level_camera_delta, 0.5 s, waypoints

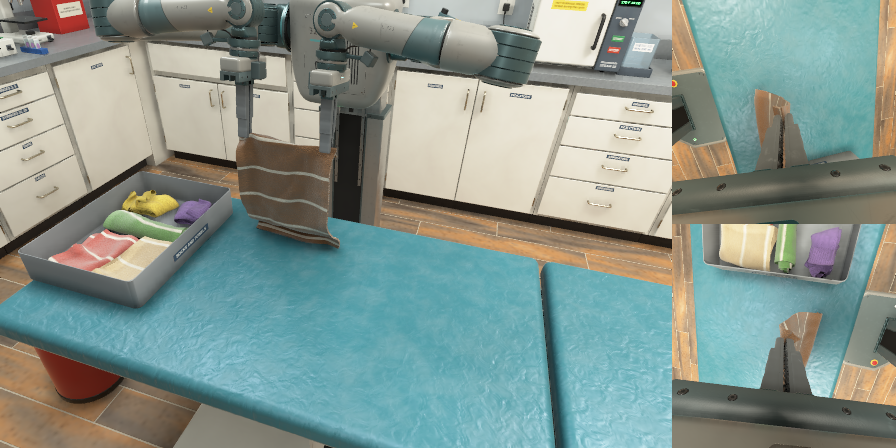R -204 400 972, -5 99 -16, 31 17 94, 3. L -11 406 912, -5 99 -16, -32 -16 -93, 4. Base. Camera 724, 1 56 83, 100 -3 0

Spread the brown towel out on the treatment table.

R477570431488500503498 L478570432488500504498 B500500500
